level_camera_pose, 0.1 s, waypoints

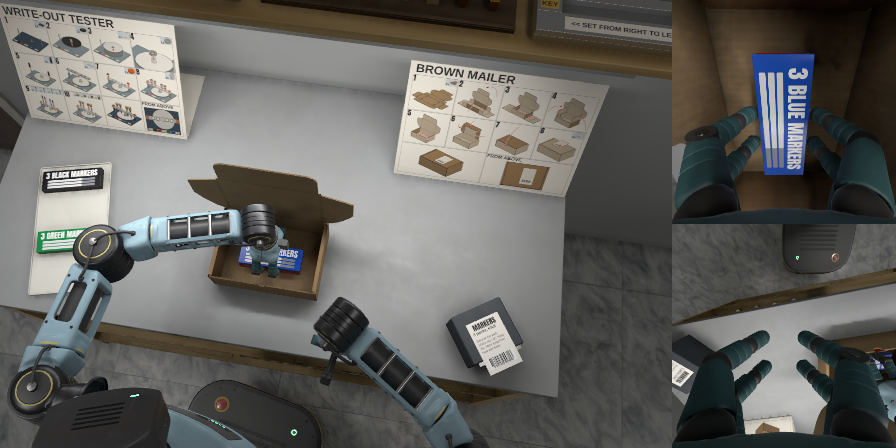R -7 1149 166, 1 100 3, -94 0 33, 28, tips 19 -22 131, 19 22 131, -19 22 131, -19 -22 131. L -172 1303 386, 0 100 0, 17 0 99, 55, tips 18 35 131, 19 -36 131, -19 -35 131, -19 35 131. Base. Camera 2165, -2 94 33, 100 2 0
R498787291501600503406500533028t500500500i500500500m500500500r500500500 L457826346500600500517500599055t500500500i500500500m500500500r500500500 B500500500

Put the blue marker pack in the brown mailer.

R498787291501600503406500533027i500498499r500501500 L457826346500600500517500599070t500508500i500492500m500492500r500509500
